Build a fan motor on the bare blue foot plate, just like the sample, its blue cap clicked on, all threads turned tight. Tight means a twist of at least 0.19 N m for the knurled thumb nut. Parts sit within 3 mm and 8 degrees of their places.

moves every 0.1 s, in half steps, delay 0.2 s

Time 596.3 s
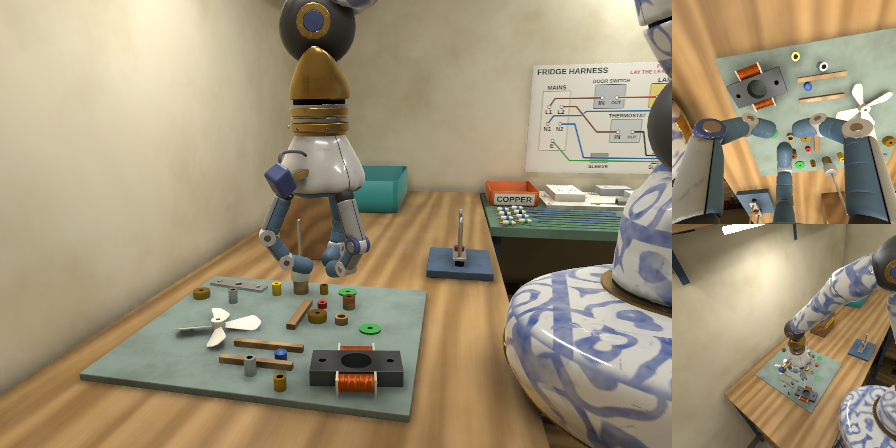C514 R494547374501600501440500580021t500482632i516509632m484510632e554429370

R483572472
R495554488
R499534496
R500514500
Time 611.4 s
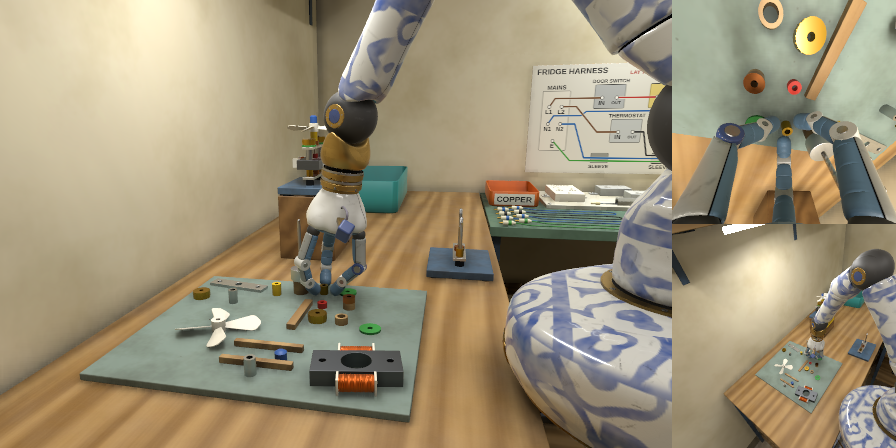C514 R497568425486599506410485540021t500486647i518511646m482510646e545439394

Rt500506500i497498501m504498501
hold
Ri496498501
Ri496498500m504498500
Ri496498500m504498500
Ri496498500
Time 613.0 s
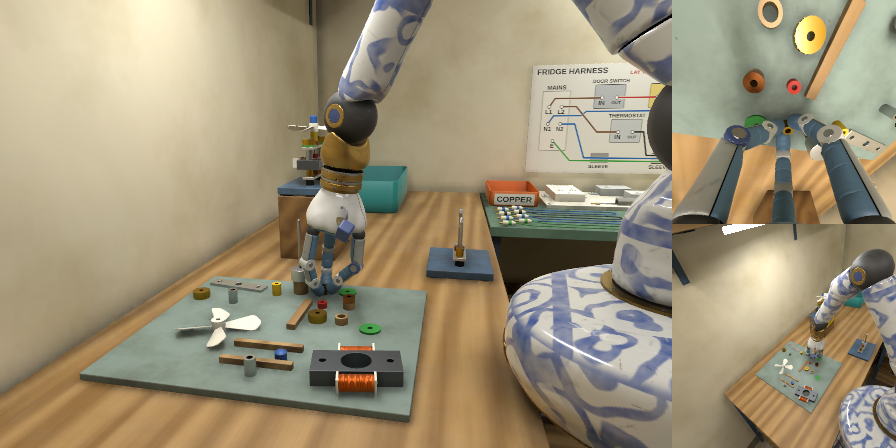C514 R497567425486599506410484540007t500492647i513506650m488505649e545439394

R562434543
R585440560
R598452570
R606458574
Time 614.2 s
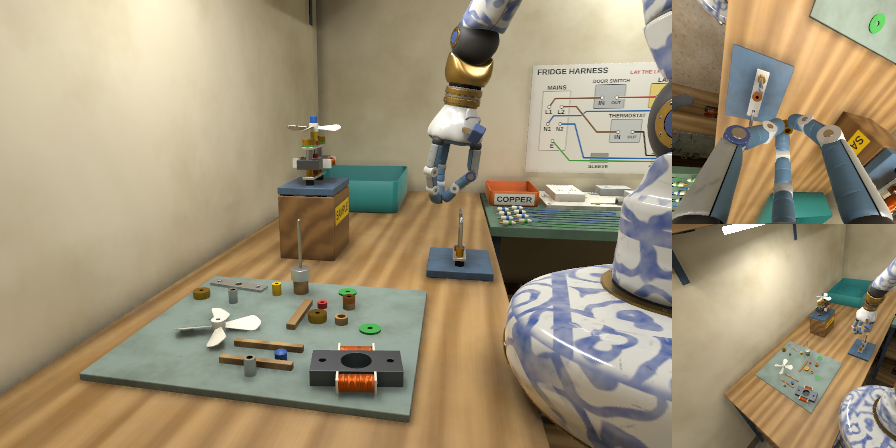C514 R549539461485599506410484539007t500492646i512507650m488505649e578428395

R523512516
R511508506
hold
hold
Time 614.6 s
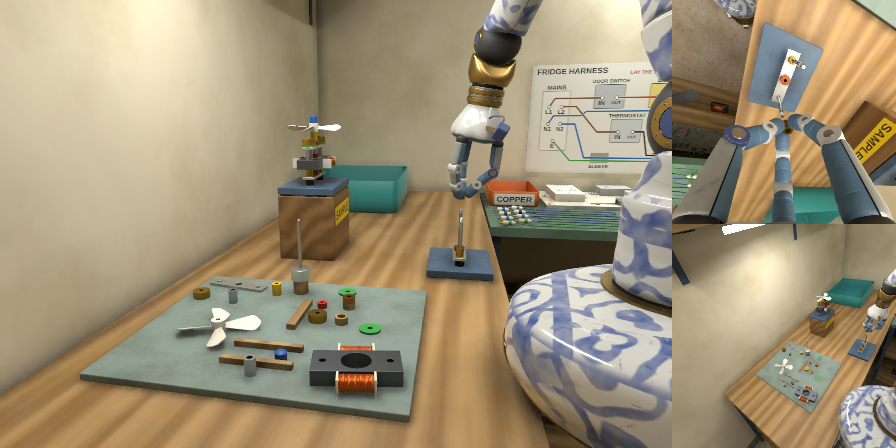C514 R559540468485599506409484539007t500492646i512507650m488505649e580429400

hold
hold
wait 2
R499502499500500503500
R497508500502500509500
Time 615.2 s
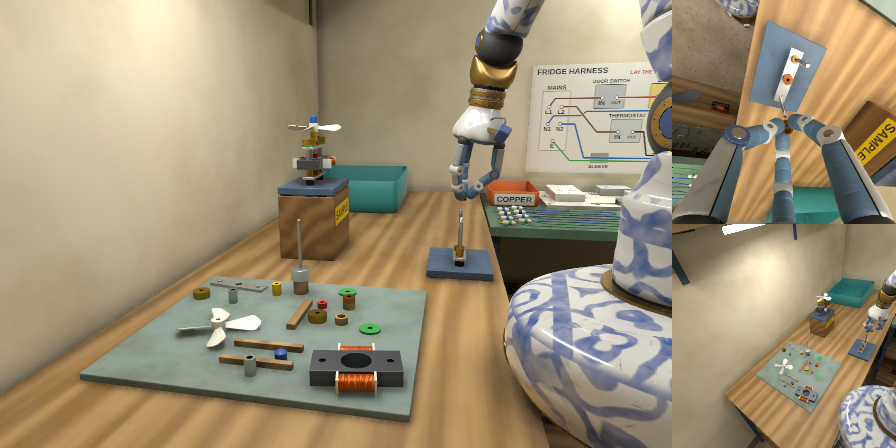C514 R559540468485599506409484539007t500492646i512507650m488505649e580429400

R499510501502500509500
R500510500
R500510500
R500510500
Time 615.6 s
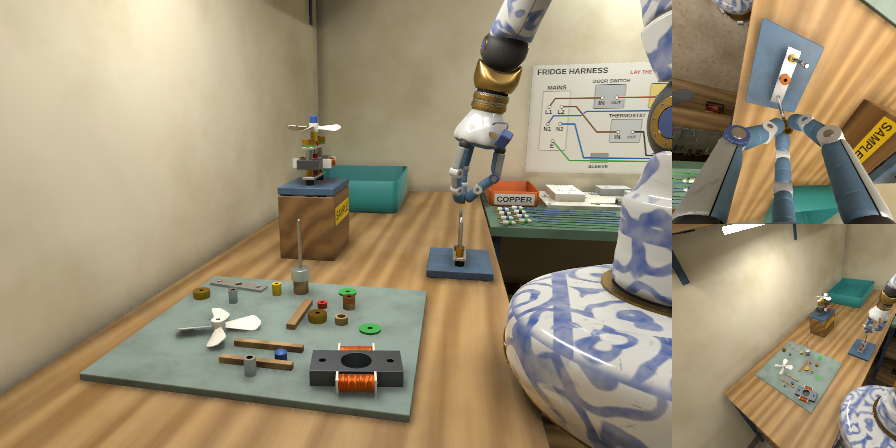C514 R559542468481598507410480539007t500492646i512507650m488505649e581430400

R500508500
R500506500
hold
R500502500
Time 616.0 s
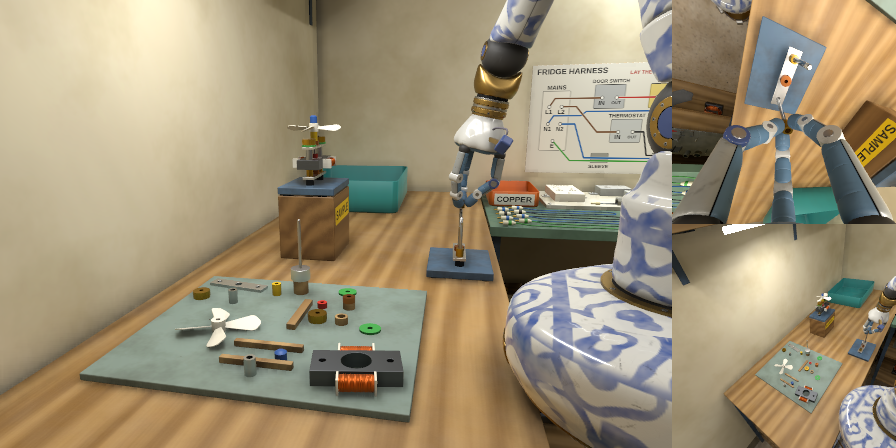C514 R559544468481598507410479539007t500492646i512507650m488505649e581430402

R500502500
R500502500
R500504500
R499508499
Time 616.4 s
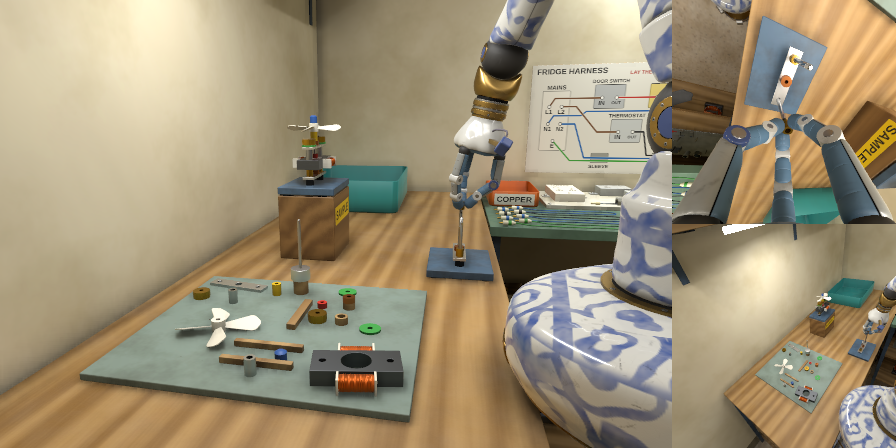C514 R559545468481598507410479539007t500492646i512507650m488505649e581430402

R500510500
R500510500
R500508500
hold
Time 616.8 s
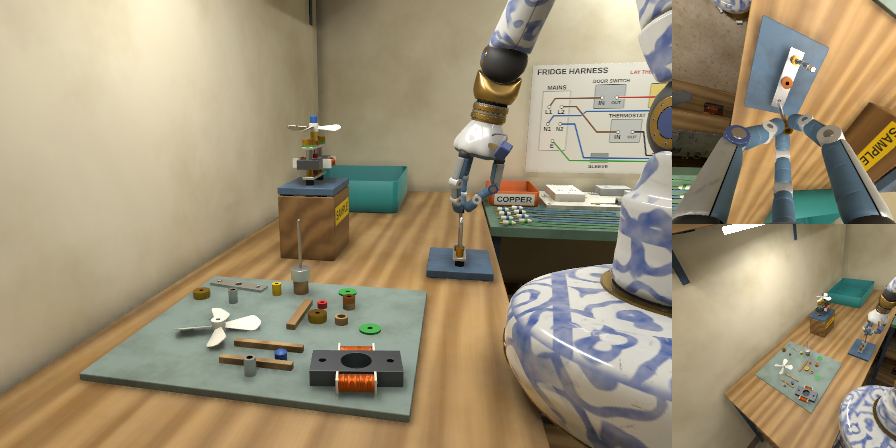C514 R559546468481598507410480539007t500492646i512507650m488505649e581431403

hold
R500502500
R500516500
R500534500
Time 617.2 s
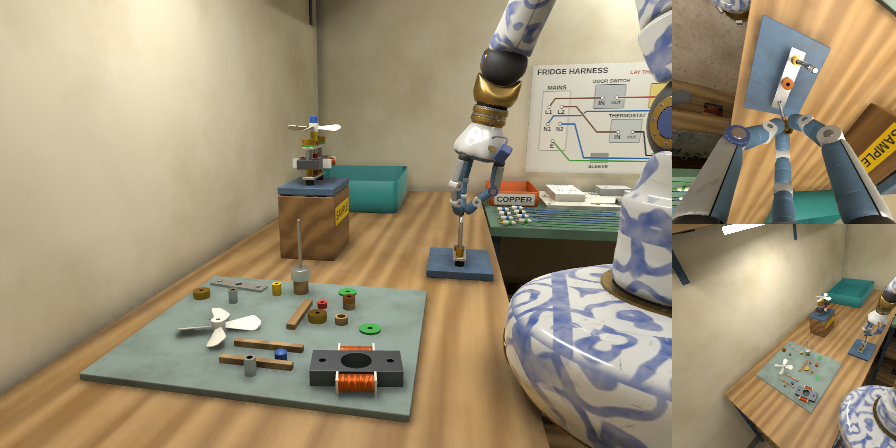C514 R559547468481598507410479539007t500492646i512507650m488505649e581431404

R500550500
R500554500
R500546500501500501500
R500532500
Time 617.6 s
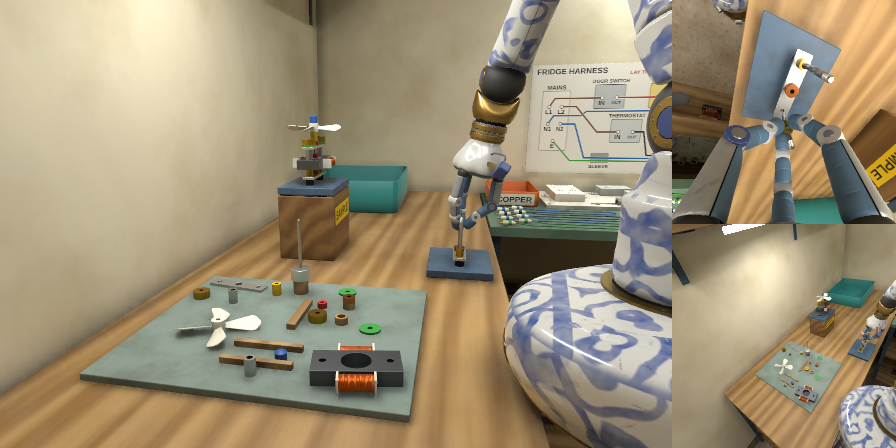C514 R559556468481598507410480539007t500492646i512506650m488505649e580434408

R501516499
hold
hold
hold
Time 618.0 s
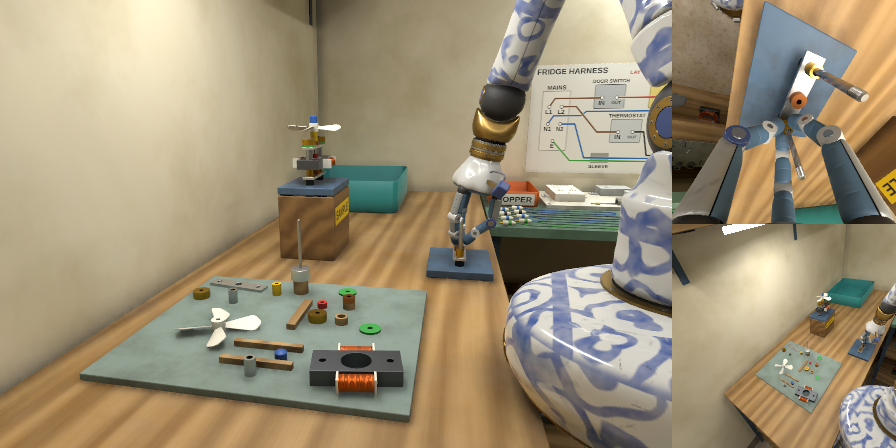C514 R559562468480598508410479539007t500492646i512507650m488505649e581437413

Rt500495499i504503500m496502500
Ri504502500
hold
Rt500493501i503502500m497503500
Rt500495501i503502500m497503500
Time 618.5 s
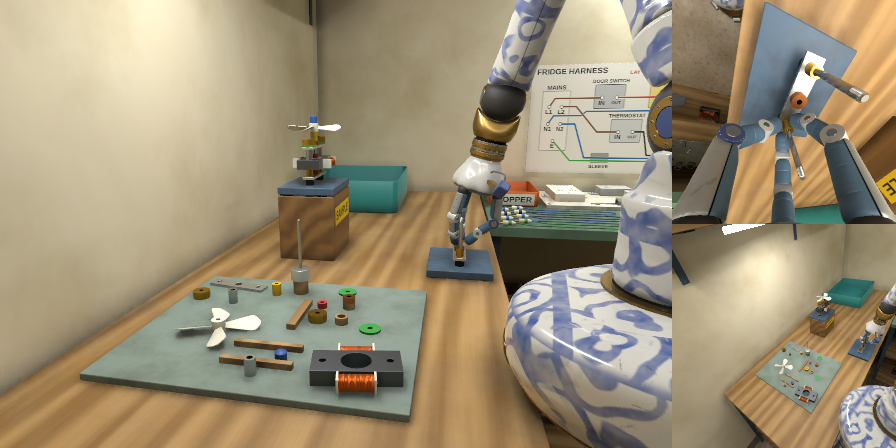C514 R559562468480598508410479539014t500488645i515508650m485506649e581437413

Ri503502500m497503500
Ri503502499m497503499
Ri503502499m497503499
Rm499502499
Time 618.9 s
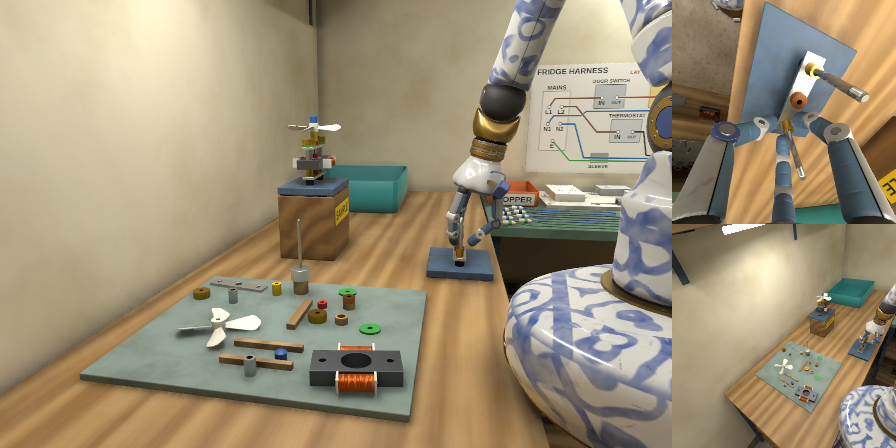C514 R559562468480598508410479539022t500483646i518510650m482509649e581437413

Ri500500499m501500499
Ri499499498m502499498
Ri498499498
R500496500t500485501i515509499m485509500
R500482500t500470501i527516499m472516500
R500462500t500465500i528516500m471516500
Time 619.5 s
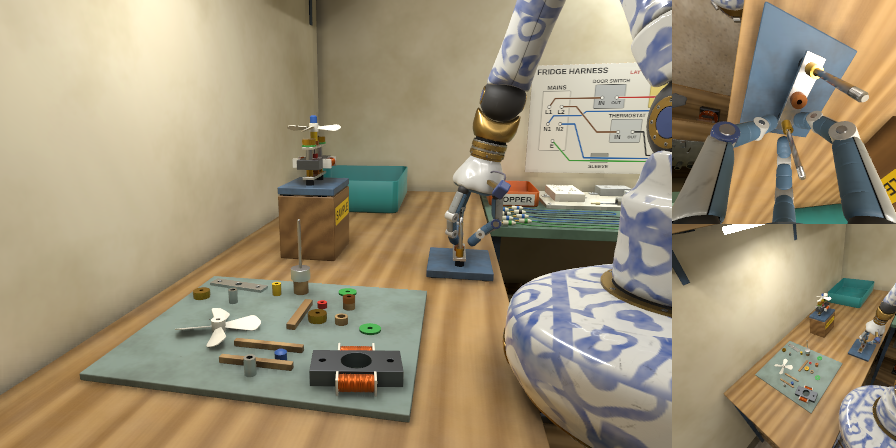C514 R559562468480598508410479539024t500482646i519511647m482510646e581437413

R499428499t500475499m481511499
R493400493499502499500
R472400466499510499500
R447420440497520497500
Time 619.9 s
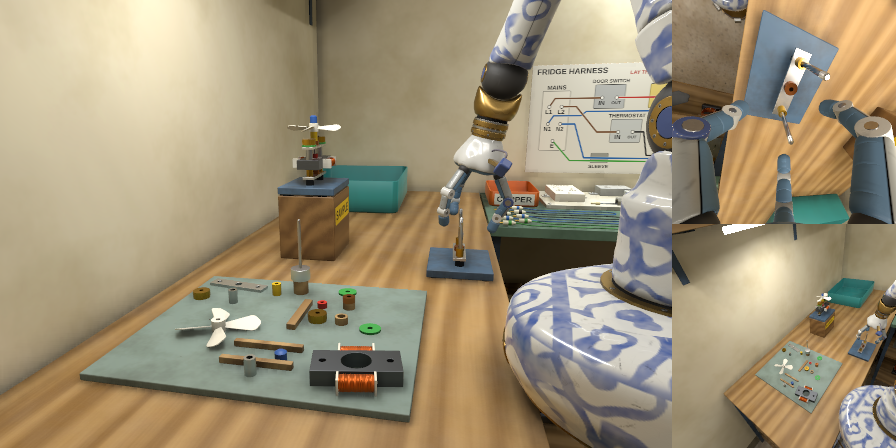C514 R559553468480598508410479539089t500448647i546526647m454526647e581433407

R428454414496530496500
R419486398495540494500
R418506391495544494500
R422514389493542495500
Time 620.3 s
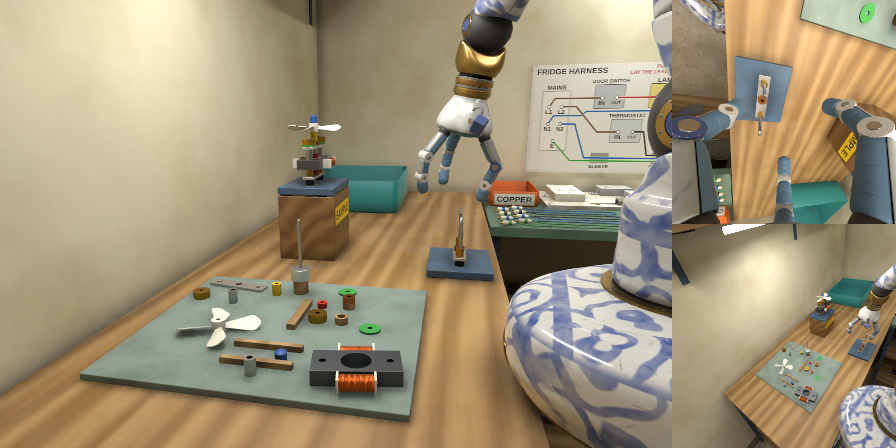C514 R549536456484598510417481552096t500444647i549528647m452528647e579425388

R425518387493542495500
R430518385492544494500
R432518383492544497500
R437520379490544498500
